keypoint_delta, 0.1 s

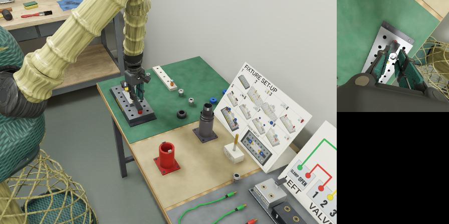R -152 923 1173, 0 100 -2, -78 -1 -63, 21. Camera 1894, 0 66 75, 100 0 0

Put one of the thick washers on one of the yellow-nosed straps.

R495508517484500489518501514
